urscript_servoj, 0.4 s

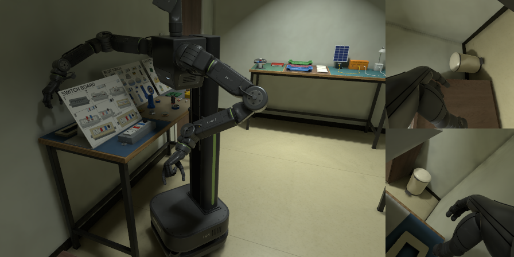R joints 103 47 -122 80 115 -34 -19, 619 -248 172, -1 0 -100, 78 62 -1, 52, tips 12 5 105, 20 69 105, 5 70 105, -9 34 55, -18 33 50. L joints -54 53 -4 129 -26 -51 45, 262 378 -28, 9 50 -86, -98 18 0, 43, tips 12 -1 104, 13 -77 105, 6 -37 62, -8 -34 55, -18 -33 50. Torso joints 755. Base. Camera 605 1152 567, -45 -80 -40, -87 49 -1
servoj([1.7927, 0.8286, -2.1360, 1.3948, 2.0077, -0.5874, -0.3255]) # right
rq_move(90) # right
set_thumb([0.012, 0.005, 0.105]) # right
set_index([0.020, 0.069, 0.105]) # right
set_middle([0.005, 0.070, 0.105]) # right
set_ring([-0.009, 0.034, 0.055]) # right
set_little([-0.018, 0.033, 0.050]) # right
servoj([-0.9344, 0.9291, -0.0659, 2.2447, -0.4532, -0.8930, 0.7928]) # left
rq_move(118) # left
set_thumb([0.012, -0.001, 0.104]) # left
set_index([0.013, -0.077, 0.105]) # left
set_middle([0.006, -0.037, 0.062]) # left
set_ring([-0.008, -0.034, 0.055]) # left
set_little([-0.018, -0.033, 0.050]) # left
set_torso([0.755])
set_base([0.000, 0.000, 0.0000])

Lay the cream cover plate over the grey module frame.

servoj([1.5534, 0.7601, -2.1047, 1.2590, 2.0438, -0.4337, -0.4482]) # right
rq_move(115) # right
set_thumb([0.013, 0.008, 0.105]) # right
set_ring([-0.009, 0.034, 0.056]) # right
set_little([-0.017, 0.033, 0.050]) # right
servoj([-0.9377, 0.9310, -0.0630, 2.2480, -0.4521, -0.8947, 0.7931]) # left
rq_move(120) # left
set_index([0.013, -0.078, 0.105]) # left
set_middle([0.006, -0.037, 0.061]) # left
set_torso([0.753])
